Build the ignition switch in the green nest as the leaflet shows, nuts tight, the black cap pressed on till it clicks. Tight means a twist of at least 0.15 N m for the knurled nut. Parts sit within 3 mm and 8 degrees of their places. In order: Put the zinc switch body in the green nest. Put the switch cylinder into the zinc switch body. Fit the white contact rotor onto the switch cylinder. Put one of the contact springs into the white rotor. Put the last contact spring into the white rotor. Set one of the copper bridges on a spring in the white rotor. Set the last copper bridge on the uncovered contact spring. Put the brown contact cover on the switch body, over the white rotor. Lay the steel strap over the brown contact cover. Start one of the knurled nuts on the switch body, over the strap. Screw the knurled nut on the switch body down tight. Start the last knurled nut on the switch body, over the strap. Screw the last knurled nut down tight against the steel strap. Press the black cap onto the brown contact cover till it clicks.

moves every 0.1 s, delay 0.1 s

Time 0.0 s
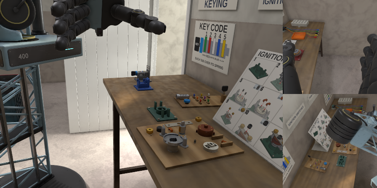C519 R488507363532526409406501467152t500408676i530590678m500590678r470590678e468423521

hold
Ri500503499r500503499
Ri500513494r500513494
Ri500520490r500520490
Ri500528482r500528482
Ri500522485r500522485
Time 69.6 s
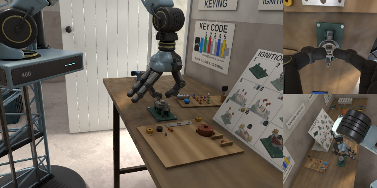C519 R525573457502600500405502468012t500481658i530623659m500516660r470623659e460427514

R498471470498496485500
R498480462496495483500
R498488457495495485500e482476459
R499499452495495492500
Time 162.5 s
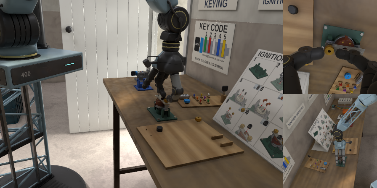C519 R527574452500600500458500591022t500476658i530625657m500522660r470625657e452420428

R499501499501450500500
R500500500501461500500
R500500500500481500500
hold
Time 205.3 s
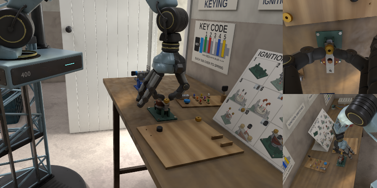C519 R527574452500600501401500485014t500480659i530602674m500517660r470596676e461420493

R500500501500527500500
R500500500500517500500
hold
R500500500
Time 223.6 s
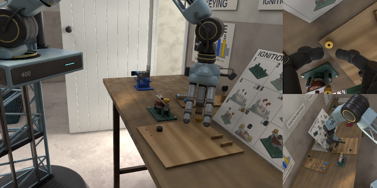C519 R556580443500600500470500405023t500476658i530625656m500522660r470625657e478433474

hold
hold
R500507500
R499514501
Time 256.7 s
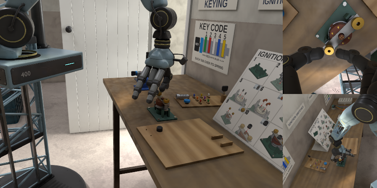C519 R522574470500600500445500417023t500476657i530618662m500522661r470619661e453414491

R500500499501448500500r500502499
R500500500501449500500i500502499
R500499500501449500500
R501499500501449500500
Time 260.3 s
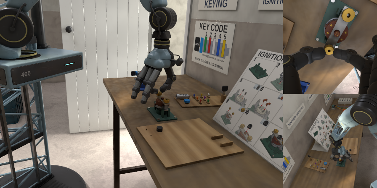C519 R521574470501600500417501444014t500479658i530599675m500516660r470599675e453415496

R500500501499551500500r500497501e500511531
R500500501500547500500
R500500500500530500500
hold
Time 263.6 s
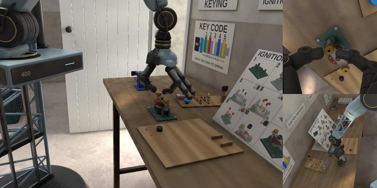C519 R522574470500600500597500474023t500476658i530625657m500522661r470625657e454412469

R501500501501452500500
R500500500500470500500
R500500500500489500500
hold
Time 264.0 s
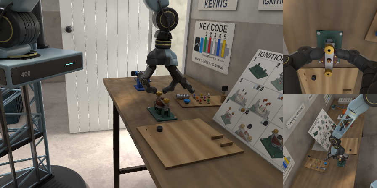C519 R522574470500600500596500528023t500476658i530625657m500522661r470625657e454413462

hold
Rt500502500m500498499
R499500500500502500500t500505500m500494499
R499500500500505500500
R499500500500508500500t500504500m500495500
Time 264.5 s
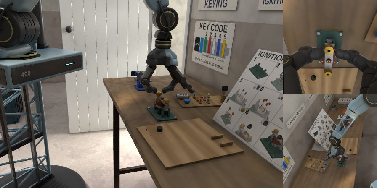C519 R522574470500600500596500528020t500477658i530625657m500520660r470625657e454413461

R499499500500516500500t500499500m500495500
R500500500500525500500t500500499m500498499
R500500499500537500500t500503497i500495505m500494496r500497503
R499500499499546500500t500506496i500493506m500491494r500493506
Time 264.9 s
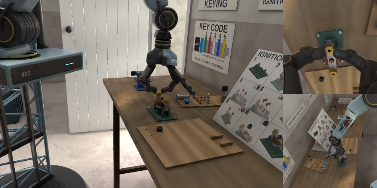C519 R522574470500600500599500511014t500479658i530625657m500516661r470625657e454412464

R499500499499551500500t500507496i500493506m500490494r500491508
R499500500499552500500t500508497i500492506m500488495r500492507
R499500500499551500500i500492506m500488494r500492506
R499500500499551500500i500492506r500492506
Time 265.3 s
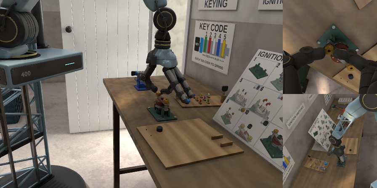C519 R522574470500600500584500446014t500479658i530618663m500516660r470618663e454412472

R499500500499551500500i500492505r500494504
R500500500499551500500i500492505r500494504
R500500500499551500500i500493504r500497502
R500500500499551500500i500492504r500497502
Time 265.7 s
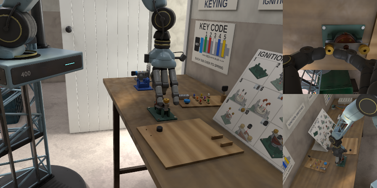C519 R521574470500600500515500401014t500479658i530607670m500517660r470608670e453413482

R499500500499551500500
R499500500499551500500i500494503
R500500500499551500500i500494503
R500500500499552500500
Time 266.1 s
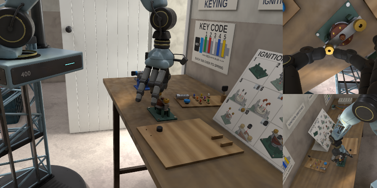C519 R521574470500600501444500417014t500479658i530599674m500517660r470606672e453414491

R500500500499552500500
R500501501499551500500
R500501501499551500500
R500500500499548500500e499512531
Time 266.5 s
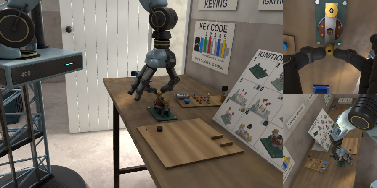C519 R521574470500600500402500479014t500479658i530595676m500517660r470606672e454417502

R500500500499530500500
hold
R500500499500501500500
hold
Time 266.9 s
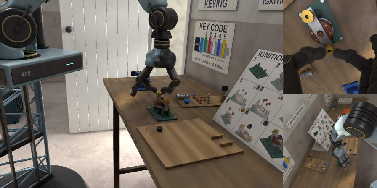C519 R521574470500600500403500525014t500479658i530595676m500517660r470606672e453420510

Rt500505497m500490495
Rt500502499m500497498
R500500500500499501500t500499500m500501500
R500500500500496501500
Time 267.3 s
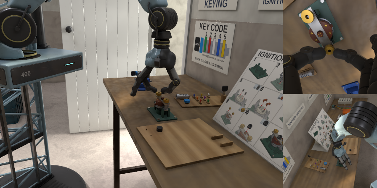C519 R521574470500600500403500524014t500479658i530595676m500517661r470606672e453420510

R500500500500492500500t500498500m500501500
R499499499500484500500t500498500m500502500
R499500499500475500500t500496500i500505497m500504500r500503498
R500500499501463500500t500498500i500517491m500504500r500510493
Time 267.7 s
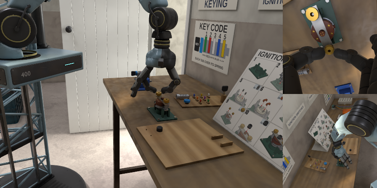C519 R521574470500600500400500507017t500478658i530595676m500518660r470606672e454420508

R500500499501454500500i500523486r500514489
R500499499501449500500r500514489
R500500500500448500500i500513490r500510492
R500500500501449500500i500509493r500506495
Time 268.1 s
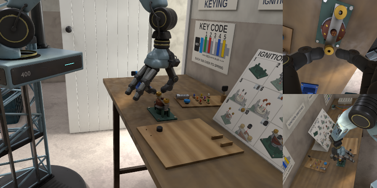C519 R521574470500600500413500451022t500476658i530615665m500521661r470618663e454416499

R500500499501449500500r500503497
R500499499501449500500i500504497r500501499
R500499499501449500500r500504497
R500500500501449500500
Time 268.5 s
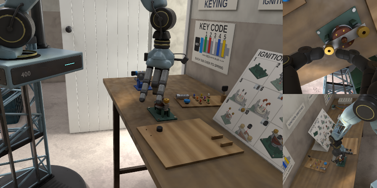C519 R521574470500600500470500405022t500476658i530624658m500522661r470621660e453414489

R501500500501448500500r500503497
R501500500501448500500i500502498r500501499
R500500499501449500500
R500500500501449500500
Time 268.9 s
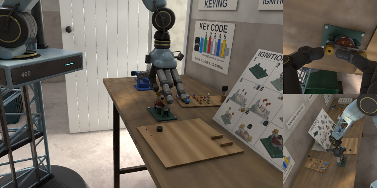C519 R522574470500600500553500415022t500476658i530623658m500522661r470625656e453412479

R500500500501449500500
R501500500501449500500
R500500500501449500500
R500500500501449500500
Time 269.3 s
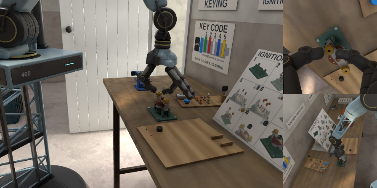C519 R522574470500600500597500475022t500476658i530623659m500522661r470625657e454412469

R500500500501452500500
R500500500500470500500
R500500500500489500500
R500499501
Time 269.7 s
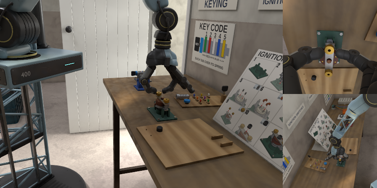C519 R522574470500600500596500530022t500476658i530623659m500522661r470625657e454413462

hold
Rt500502500i500502498m500498500
R499500500500502500500t500505500m500494500
R500500500500503500500
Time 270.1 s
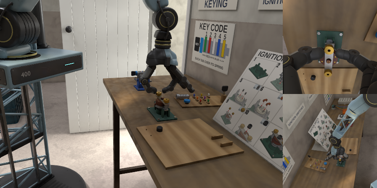C519 R522574470500600500596500529021t500477658i530623659m500521661r470625657e454412462

R500500500500505500500t500504500m500494500
R500500500500508500500t500499500m500494500
R500500500500516500500t500502498i500502498m500495497r500499501
R500501500500525500500t500507495i500499501m500487492r500493506
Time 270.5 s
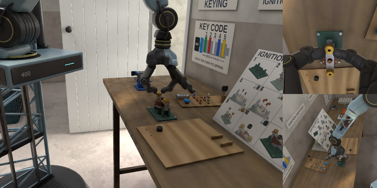C519 R522574470500600500597500522014t500479659i530622659m500517661r470625657e453412463

R499501500500536500500t500513492i500495504m500481487
R499500499499544500500t500514492i500492506m500478486r500493506
R499500500499548500500t500515492i500491507m500477486r500492506
R500500500499548500500i500492506r500492506
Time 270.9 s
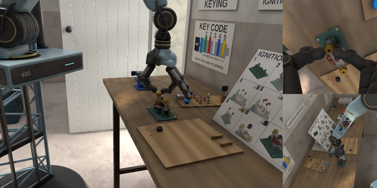C519 R522574470500600500594500465014t500479658i530616664m500516661r470618663e453412468

R500500500499548500500i500492505r500492506
R500500500499548500500i500494504r500492505
R499500500499548500500t500515491i500495503r500492505
R499500500499547500500i500494503r500493504
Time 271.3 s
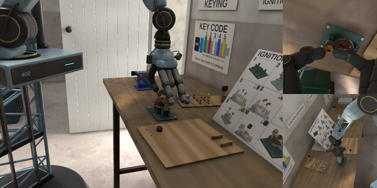C519 R522574470500600500548500412014t500479658i530607670m500516661r470608670e454412477

R500500500499540500500i500495503r500493504
R500500500499533500500
R500500500500529499500i500496502r500495503
R500500500500528499500
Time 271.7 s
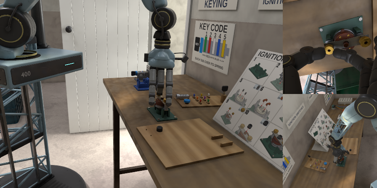C519 R522574470500600500494500400014t500479658i530602673m500516661r470601674e453413485

R500500500499528500500
R500501500499528501500i500498501m500476485r500499500
R500500500499528500500
R500500500500528500500
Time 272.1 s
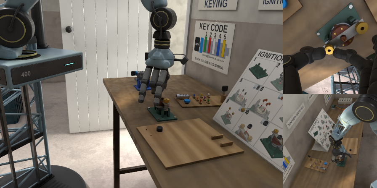C519 R521574470500600500454500411014t500479658i530598675m500516661r470598675e453414490

R500501500500528500500i500498500r500498501
R500500500499529500500
R500500500499529500500
R499500501500529500500i500498501r500498500
